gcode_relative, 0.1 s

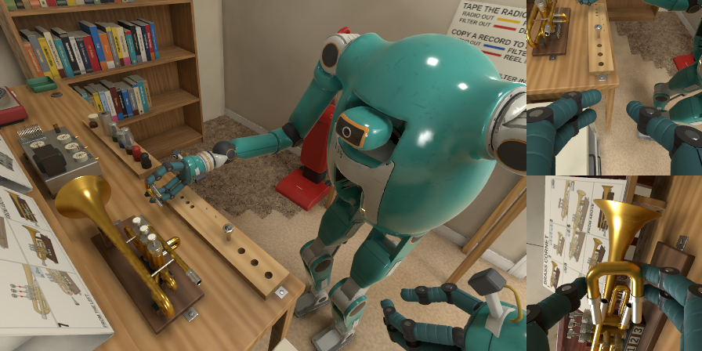R 591 -209 905, 95 31 -1, 7 -25 -97, 50, tips 0 -33 145, 12 33 146, -12 35 146. L 333 313 1017, 12 -76 -64, -99 -17 1, 28, tips 0 21 146, 12 -21 147, -12 -26 147. Base. Camera 616 381 1397, -39 -67 -63, -88 46 6

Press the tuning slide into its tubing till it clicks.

T1 G91 G1 X6.3 Y3.7 Z-0.9 A5.0 B1.4 C0.1 S35.1
T2 G91 G1 X0.0 Y0.0 Z0.0 A0.0 B0.0 C0.0 S27.7
